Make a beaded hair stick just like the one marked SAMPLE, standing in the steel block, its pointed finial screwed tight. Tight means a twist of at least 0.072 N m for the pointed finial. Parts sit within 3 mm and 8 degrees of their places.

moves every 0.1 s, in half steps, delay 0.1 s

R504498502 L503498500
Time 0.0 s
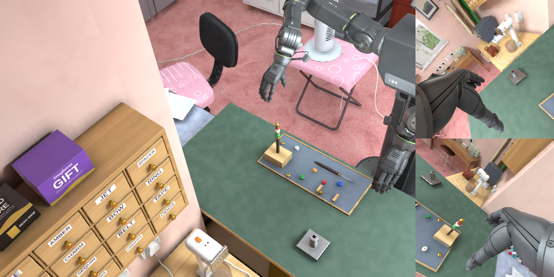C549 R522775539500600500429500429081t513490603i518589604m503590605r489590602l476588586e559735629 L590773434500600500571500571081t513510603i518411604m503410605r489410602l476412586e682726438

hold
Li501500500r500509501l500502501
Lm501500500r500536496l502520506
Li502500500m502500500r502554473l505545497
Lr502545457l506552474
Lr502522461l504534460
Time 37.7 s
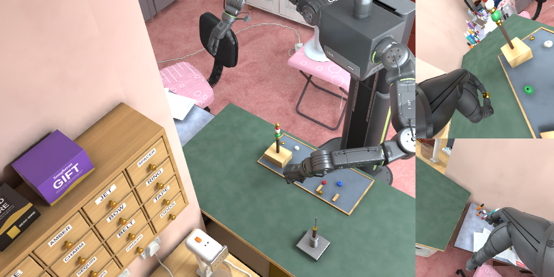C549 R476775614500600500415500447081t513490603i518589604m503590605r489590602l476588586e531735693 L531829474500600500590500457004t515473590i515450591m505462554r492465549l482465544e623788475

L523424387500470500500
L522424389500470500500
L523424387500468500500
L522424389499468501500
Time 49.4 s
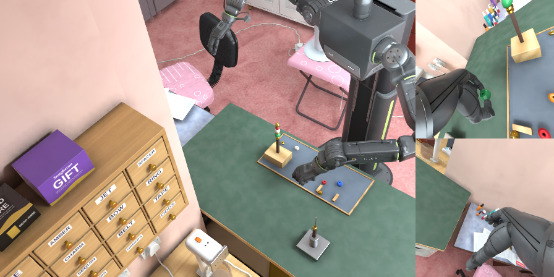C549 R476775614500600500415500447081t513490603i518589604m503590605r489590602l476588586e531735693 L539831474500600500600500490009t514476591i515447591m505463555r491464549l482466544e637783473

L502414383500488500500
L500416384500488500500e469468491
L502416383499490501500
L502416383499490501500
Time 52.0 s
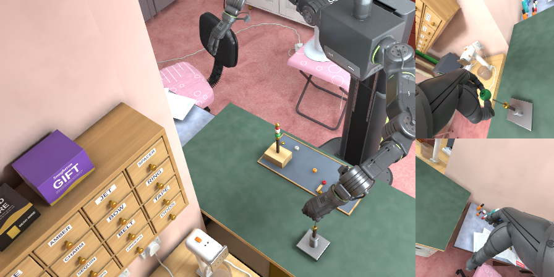C549 R476775614500600500415500447081t513490603i518589604m503590605r489590602l476588586e532735693 L539797420500600500600500509009t514476591i515447591m505463555r491464549l482466544e613766472

L504524499
L504526499
L503524500
L501522501
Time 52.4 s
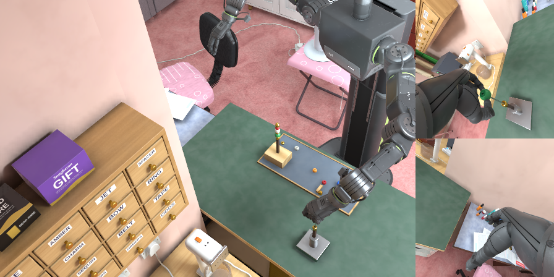C549 R476775614500600500415500447081t513490603i518589604m503590605r489590602l476588586e532735693 L539800420500600500600500509009t514476591i515447591m505463555r491464549l482466544e613768472

L503528503
L503536503
L503546503
L501554501
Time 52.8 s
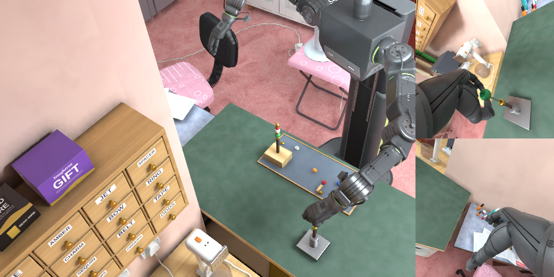C549 R476775614500600500415500447081t513490603i518589604m503590605r489590602l476588586e532735693 L539805420500600500600500509009t514476591i515447591m505463555r491464549l482466544e614770472

L501554501
L501548501
L501532501
Lt501497499i500503499
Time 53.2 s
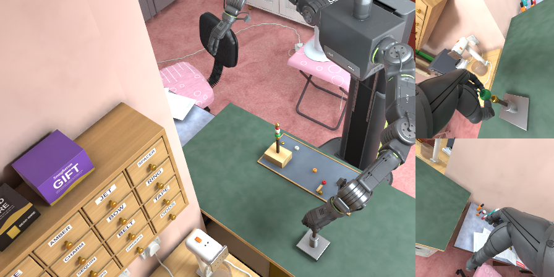C549 R476775614500600500415500447081t513490603i518589604m503590605r489590602l476588586e532735693 L539814420500600500600500509009t514476591i515447591m505463555r491464549l482466544e613774473

Lt500499500i500501500
L503498503t500501500i500499500
Lt499502500i500499500
Lt499502500i500498500
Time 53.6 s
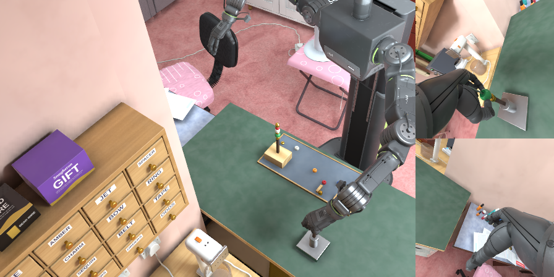C549 R476775614500600500415500447081t513490603i518589604m503590605r489590602l476588586e532735693 L539816420500600500600500509009t515477591i515446592m505463555r491464549l482466544e613775473

Lt500503500i500498500
Lt500504500i500496500
Lt500502500i499496500m500500503r500501502l500501502
Lm500500505r500501504l501502503
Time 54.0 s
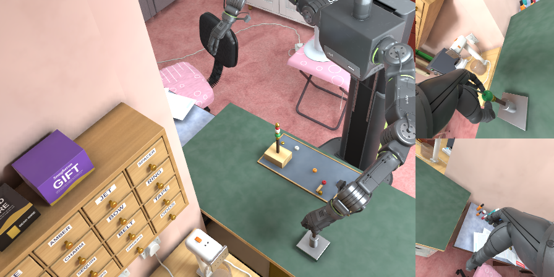C549 R476775614500600500415500447081t513490603i518589604m503590605r489590602l476588586e532735693 L539816420500600500600500509014t514480591i515444592m505463555r491464549l482466544e614775473

Lm500500505r500500503l500501504
Lm500500505r500500503
Ll500500502
Lr500500502
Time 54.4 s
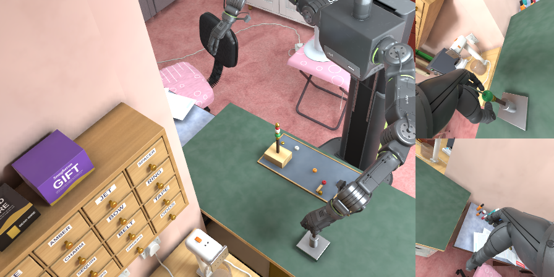C549 R476775614500600500415500447081t513490603i518589604m503590605r489590602l476588586e532735693 L539816420500600500600500509016t514481591i514441592m505463560r492465552l482467548e614775473

Ll501500501
Lr500500501l501500502
hold
Lr500501501l500500501
L503488500
L503468500
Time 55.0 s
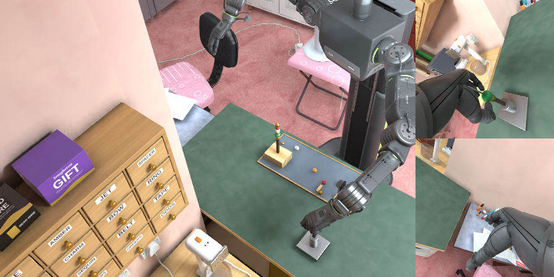C549 R476775614500600500415500447081t513490603i518589604m503590605r489590602l476588586e532735693 L539816420500600500600500509016t514481591i514441592m505463562r492466555l482467550e614775473

L503440503
L503412503
L507398516500506500500t500498499i500502499e506456492
L513392534500516500500t501496498i501504498m500500499r500500499l500500499e523452489
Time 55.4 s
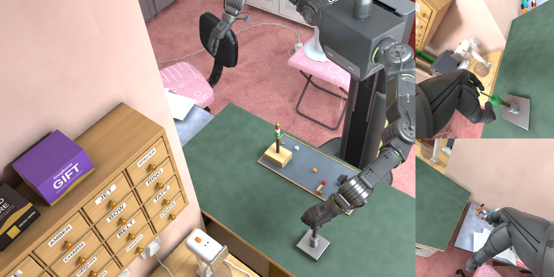C549 R476775614500600500415500447081t513490603i518589604m503590605r489590602l476588586e532735693 L539806420500600500600500509016t514481591i514441592m505463562r492466555l482467550e614772472

L525416562497526500500t500499499i500501499m500500501r500500501l501500500e557460485
L537460592497530500500t500497499i500503499m500500499r500500499l500500499e592482487
L546504616500530500500t500497500i500503500m500500497r500500498l501500498e612504493
L551536630501528499500m500500497e612510499
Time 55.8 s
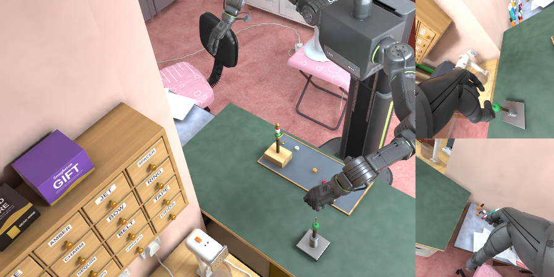C549 R476775614500600500415500447081t513490603i518589604m503590605r489590602l476588586e532735693 L543794430500600497600500495012t514478590i514444591m505463562r492466555l482467550e622765470

L551550633501528499500t500501501i500500501m500500502r500500501l500500501
L551554633501526499500i499498501
L550556632503526500500
L550554632503526500500i500498500r500500501
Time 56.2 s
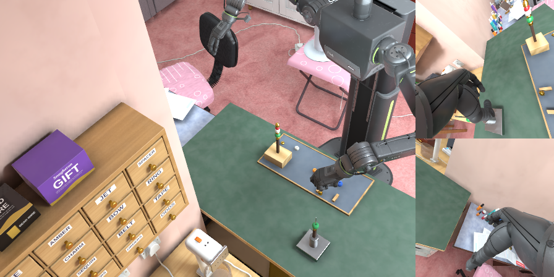C549 R476775614500600500415500447081t513490603i518589604m503590605r489590602l476588586e531735693 L551801451500600496598499480011t514478590i514444591m505463562r492466555l482467550e641767470

L550554632501526501500i500499500
L550554632501526501500
L549554630501526501500
L549556630503526500500
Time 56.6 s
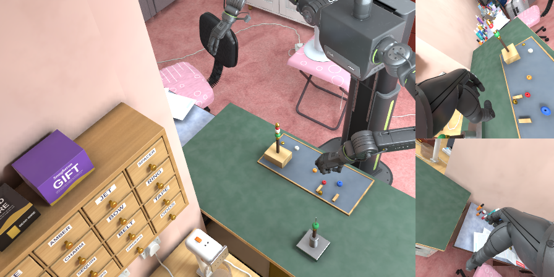C549 R476775614500600500415500447081t513490603i518589604m503590605r489590602l476588586e531735693 L559810472499600496594500467012t514478590i514443592m505463563r492466555l482467550e654766473

L543556630501526499500
L532556632500528500500
L509556632500528500500
L481556628501528501500
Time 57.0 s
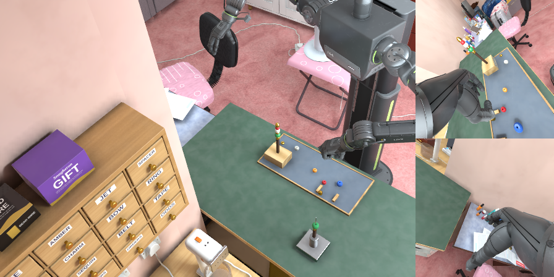C549 R476775614500600500415500447081t513490603i518589604m503590605r489590602l476588586e531735693 L566819493498600495588499453012t514478590i514443592m505463563r492466555l482467550e659765475

L450554619501528501500
L426550608501528501500
L409546599499526501500
L400544595499526501500
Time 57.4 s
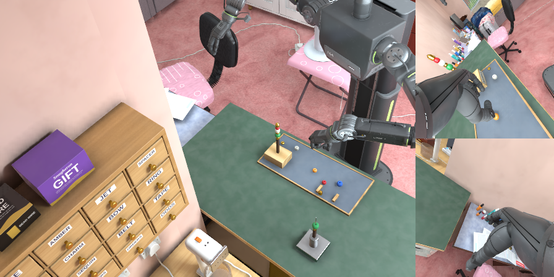C549 R476775614500600500415500447081t513490603i518589604m503590605r489590602l476588586e531735693 L558829512497600496579500439012t514478590i514443592m505463563r492466555l482467550e648775473

L397544592499524501500
L397544592500524503500e361560527
L400544586498524504500e369552536
L406544581498524504500
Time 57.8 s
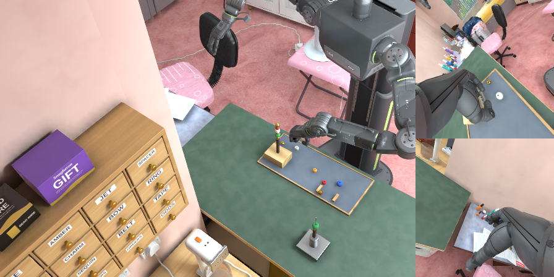C549 R476775614500600500415500447081t513490603i518589604m503590605r489590602l476588586e531735693 L541836527497600496570500429012t514478590i514443592m505463563r492466555l482467550e625788475

L425544566498520504500
L446538545500516503500
L471530525500510503500
L487518512
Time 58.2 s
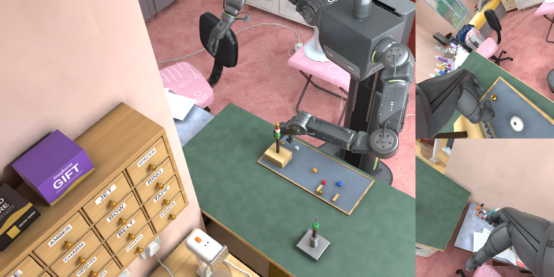C549 R475775615500600500415500447081t513490603i518589604m503590605r489590602l476588586e532735693 L528844538495600496561500421012t514478590i514443592m505463563r492466555l482467550e608795482

L496510504499502501500
hold
L500502500
hold
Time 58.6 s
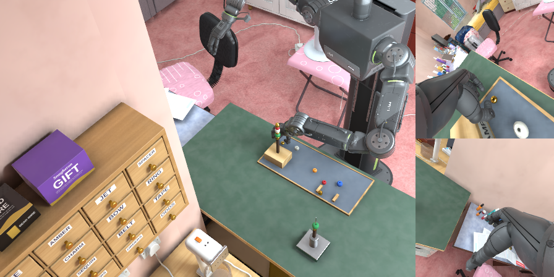C549 R476775614500600500415500447081t513490603i518589604m503590605r489590602l476588586e532735693 L527845539495600496560500420012t514478590i514443592m505463563r492466555l482467550e605796484

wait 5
L503500497
hold
hold
hold
L503514500
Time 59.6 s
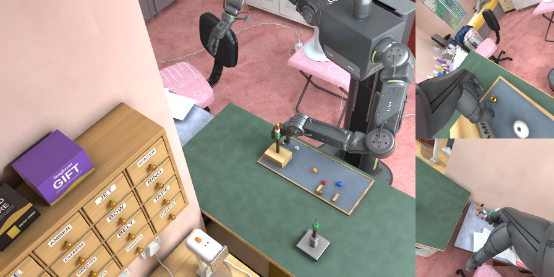C549 R475775614500600500415500447081t513490603i518589604m503590605r489590602l476588586e531735693 L527846539495600495560500420012t514478590i514443592m505463563r492466555l482467550e605796484

L501530501
L501540501
L501536501
L501524499
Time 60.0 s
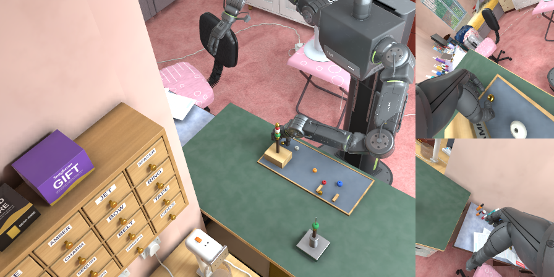C549 R476775614500600500415500447081t513490603i518589604m503590605r489590602l476588586e531735693 L527850539495600496560500420012t514478590i514443592m505463563r492466555l482467550e605798485

hold
hold
Lt500497500i500503500
Lt500495500i500505500
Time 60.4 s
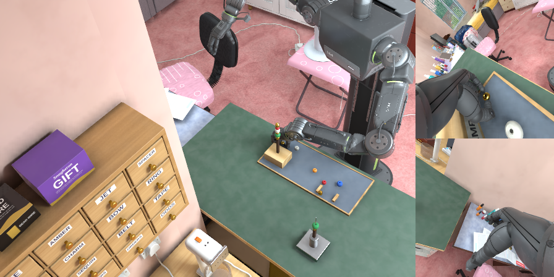C549 R476775614500600500415500447081t513490603i518589604m503590605r489590602l476588586e531735693 L527852539495600496560500420012t514478590i514443591m505463563r492466555l482467550e605799485

hold
L503500500i501505500
Li501505500
Lt500501500i500501500
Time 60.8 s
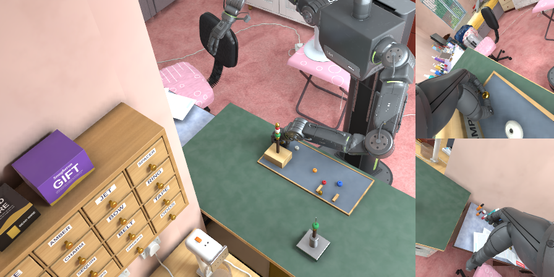C549 R475775614500600500415500447081t513490603i518589604m503590605r489590602l476588586e531735693 L526853539495600496560500420005t514474591i515448591m505463563r492466555l482467550e605799485

Lt501500499i500501499m500500499l500500499
Lt501498498i500502498m500500497r500500497l501500498
hold
Lt500496499i500504499m500500497l501500498
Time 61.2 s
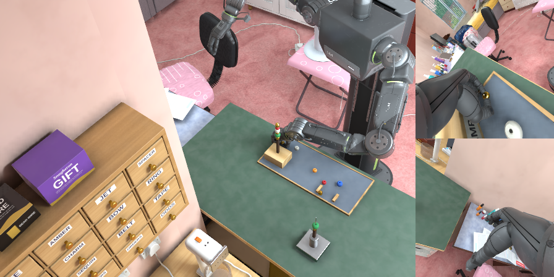C549 R475775614500600500415500447081t513490603i518589604m503590605r489590602l476588586e531735693 L527853539495600495560500420005t515474590i515450591m506463561r492466554l482467549e605799485

Lm500500497r500500498l500500498
Lr500500498l500500498
Li501504499m500500497r500500498l500500498
Lt501496499r500500498l500499498
Lm500500497r500499498
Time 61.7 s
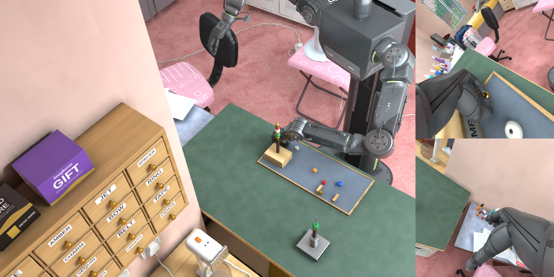C549 R476775614500600500415500447081t513490603i518589604m503590605r489590602l476588586e531735693 L527853539495600495560500420004t514474590i515450591m506463557r492466551l482467546e605799485

L503492500
L503476500
L507460496
L514448489501496501500m500499500r500499499l500499499
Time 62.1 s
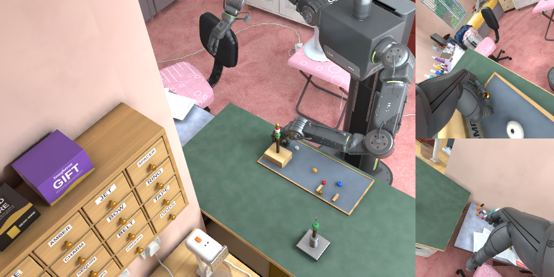C549 R475775614500600500415500447081t513490603i518589604m503590605r489590602l476588586e531735693 L527851539495600496560500420004t515473590i516450591m506463554r492465549l482466545e605799485

L535444473500490500500
L559444452501482499500
L584448432501476499500
L600452419501474499500
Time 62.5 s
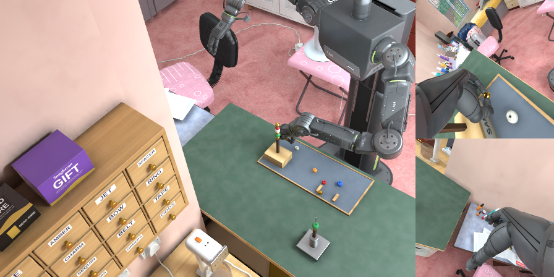C549 R475775615500600500415500447081t513490603i518589604m503590605r489590602l476588586e532735693 L532842534495600495565500424004t515473590i516450591m506462554r492464548l482465544e611795481

L607456413501474499500
L610456410503474497500
L609458408503474497500
L607456407503474497500
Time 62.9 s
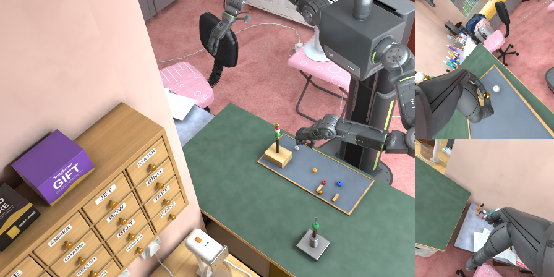C549 R476775614500600500415500447081t513490603i518589604m503590605r489590602l476588586e532735693 L549834519496600496576501435004t515473590i516451591m506462554r492464548l482465544e632786474

L596454401503472497500
L578450390503470497500
L552448380501470499500
L519446372500470497500
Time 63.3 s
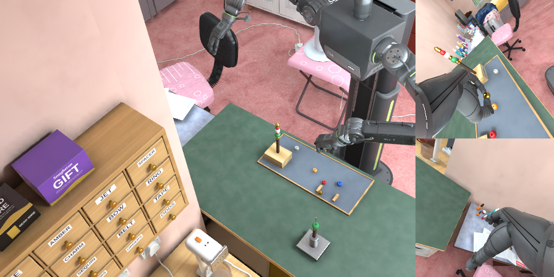C549 R476775614500600500415500447081t513490603i518589604m503590605r489590602l476588586e531735693 L564827502497600497586501448004t515473590i516451591m506462554r492464548l482465544e654772474

L491446368501472499500
L470446369501472499500
L460448370501472499500e462500486
L456446371501474499500e452506484
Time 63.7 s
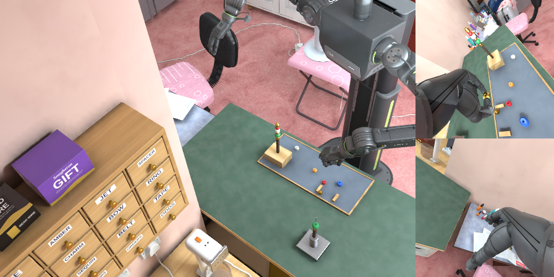C549 R476775614500600500415500447081t513490603i518589604m503590605r489590602l476588586e531735693 L562818480498600498593501463004t515473590i516451591m506462554r492464548l482465544e658767474

L454446373500474500500
L454448373500474500500
L453448374500472500500
L451448373500472500500
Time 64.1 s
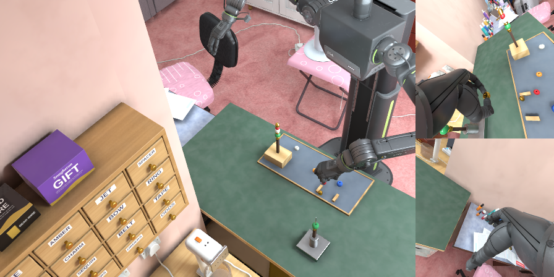C549 R476775614500600500415500447081t513490603i518589604m503590605r489590602l476588586e531735693 L554809459499600499597500477004t515473590i516451591m506462554r492464548l482465544e650768472

L451448373500472500500
L453448371499472499500
L454452376499472499500
L454456381499474499500
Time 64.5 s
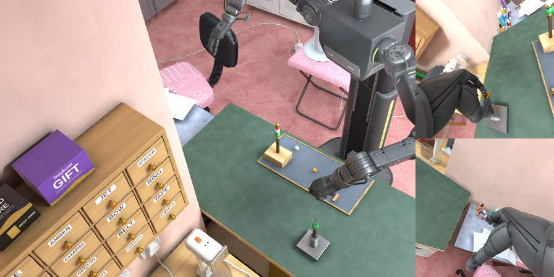C549 R476775614500600500415500447081t513490603i518589604m503590605r489590602l476588586e531735693 L546801438500600500600500493004t515473590i516451591m506462554r492464548l482465544e635769470

L462470401497476500500
L472488430497480500500
L484500457497486500500
L492504477
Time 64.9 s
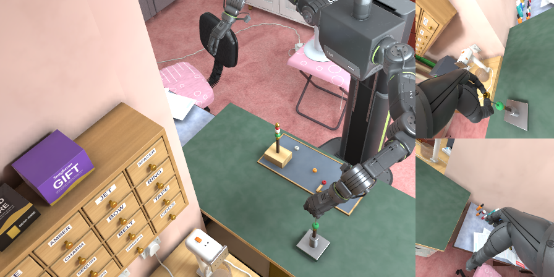C549 R475775614500600500415500447081t513490603i518589604m503590605r489590602l476588586e532735693 L539796422500600501600500505004t515473590i516451591m506462554r492464548l482465544e617766471

L497504489497496500500
hold
L499500499497498500500
hold
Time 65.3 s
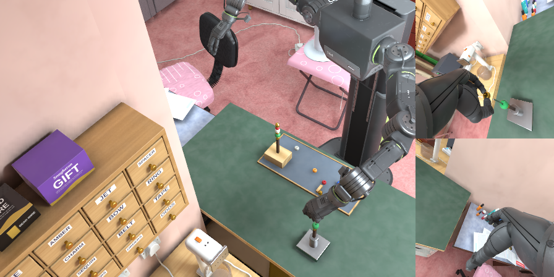C549 R476775614500600500415500447081t513490603i518589604m503590605r489590602l476588586e532735694 L539797419500600500600500508004t515473590i516451591m506462554r492464548l482465544e613765472

hold
hold
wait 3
L504498504
hold
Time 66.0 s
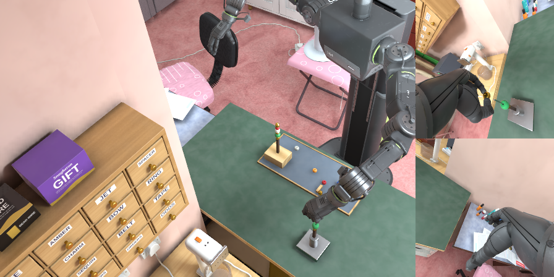C549 R476775614500600500415500447081t513490603i518589604m503590605r489590602l476588586e532735693 L538797419500600500600500508004t515473590i516451591m506462554r492464548l482465544e613765472

hold
hold
hold
L501508501
L501516501
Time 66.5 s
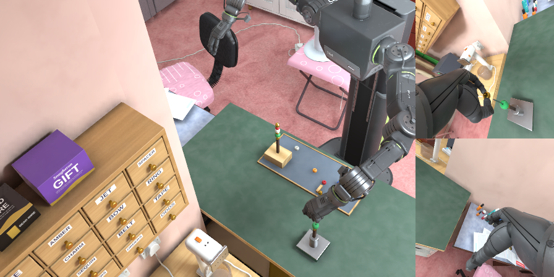C549 R476775614500600500415500447081t513490603i518589604m503590605r489590602l476588586e532735693 L539797420500600500600500508004t515473590i516451591m506462554r492464548l482465544e613765472

L501522501
L501524501
L503522503
L503520503
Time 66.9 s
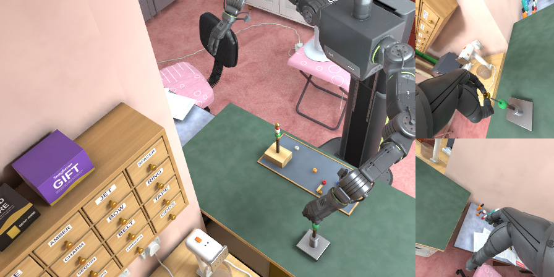C549 R476775614500600500415500447081t513490603i518589604m503590605r489590602l476588586e531735693 L538800419500600500600500508004t515473590i516451591m506462554r492464548l482465544e613767472

L503520503
L501524501
L501534501
L501542501
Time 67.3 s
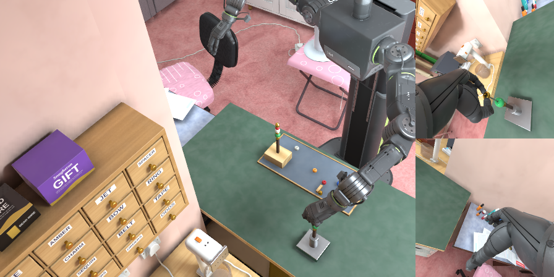C549 R476775614500600500415500447081t513490603i518589604m503590605r489590602l476588586e532735693 L539804420500600500600500508004t515473590i516451591m506462554r492464548l482465544e614768472

L501546501
L503540503
L503526503
L503512503500500500500t500497499
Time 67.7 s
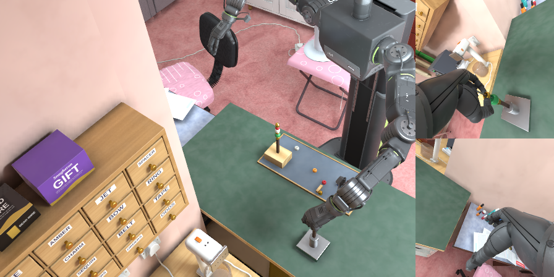C549 R476775614500600500415500447081t513490603i518589604m503590605r489590602l476588586e532735693 L538811419500600500600500508004t515473590i516451591m506462554r492464548l482465544e613772472

Lt500499500i500501500
Lt500501500i500499500
Lt500501500
L503498500t500502500i500498500
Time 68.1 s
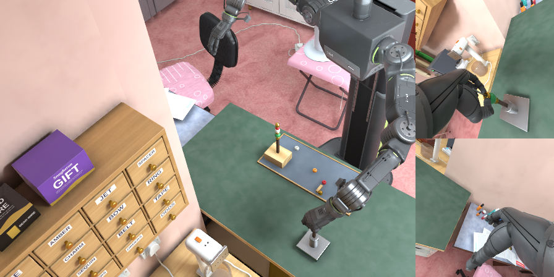C549 R476775614500600500415500447081t513490603i518589604m503590605r489590602l476588586e532735693 L538813420500600500600500508005t515474591i516450592m506462554r492464548l482465544e613772472

Lt500503500i500497500
Lt500505500i500494500m500500501r500500501l500500501
Lt500503500i499495500m500501504r500500503l500500502
Lt500501500m500501506l500502504
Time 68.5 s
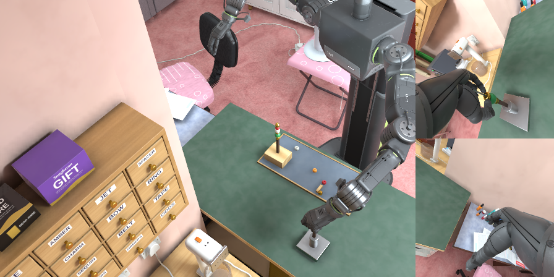C549 R476775614500600500415500447081t513490603i518589604m503590605r489590602l476588586e531735693 L538813419500600500600500508010t515477591i516446592m506462555r492464549l482465544e613772472

Lm500501506r500500503
Lr500502503l500500502
Lr500502503l500500501
Lm500500501r500501503l501500501
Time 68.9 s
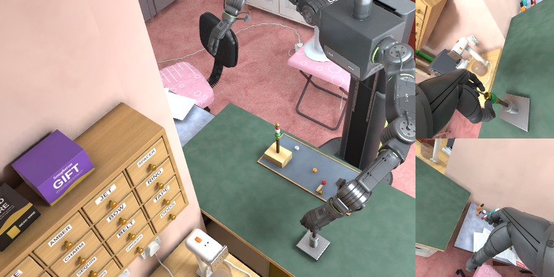C549 R476775614500600500415500447081t513490603i518589604m503590605r489590602l476588586e532735693 L538813419500600500600500508013t515479591i515443592m506464561r492465552l482467548e613772472

Ll501501502
Ll500500501
Ll500500501
hold
L503488503
L503466503e499480496
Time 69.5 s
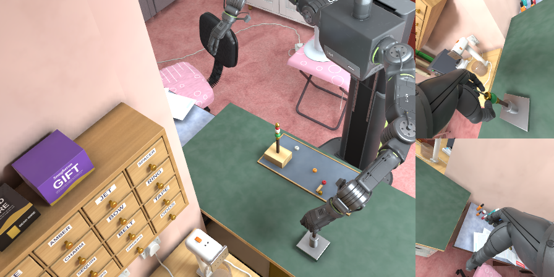C549 R476775614500600500415500447081t513490603i518589604m503590605r489590602l476588586e532735693 L538813419500600500600500508013t515479591i515443592m506464562r492466555l482467550e613772472

L503442506500502500500e502468496
L507418510500506500500
L517428533500514500500t500501500i500499500
L538462569500526500500
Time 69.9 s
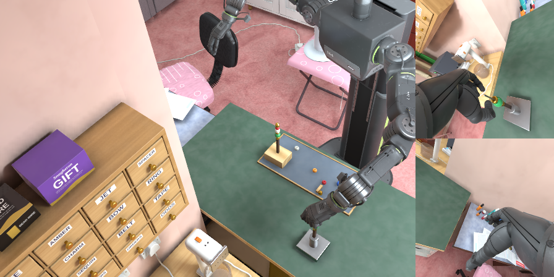C549 R476775614500600500415500447081t513490603i518589604m503590605r489590602l476588586e532735693 L539804420500600500600500506013t515479591i515443592m506464562r492466555l482467550e614768472

L555504602500534500500
L566530619501538499500
L566542628503540500500
L561548629503540500500
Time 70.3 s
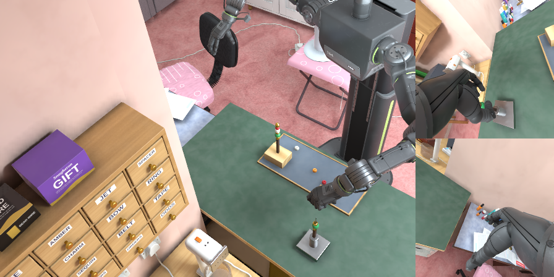C549 R476775614500600500415500447081t513490603i518589604m503590605r489590602l476588586e531735694 L547803435500600498599500488014t514479591i515442592m506464562r492466555l482467550e630770470

L551552633503540500500
L537554635504542499500
L520554638504542499500
L503554637504540499500e511506503
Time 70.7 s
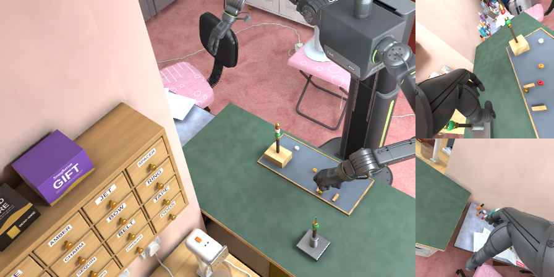C549 R476775614500600500415500447081t513490603i518589604m503590605r489590602l476588586e531735693 L555812457500600499594500466014t514479591i515442592m506464562r492466555l482467550e645771471

L488554638503540500500e493518501
L475554637503540500500e472528499
L469554636503540500500e458536499
L465554635503538500500
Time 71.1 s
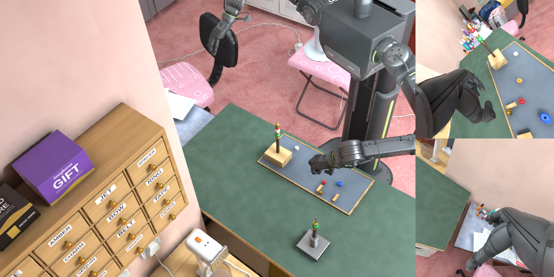C549 R476775614500600500415500447081t513490603i518589604m503590605r489590602l476588586e531735693 L553821479500600499584500446014t514479591i515442592m506464562r492466555l482467550e646773472

L465552635501538501500
L465552635501538501500
L465552635501538501500
L466552633500538500500
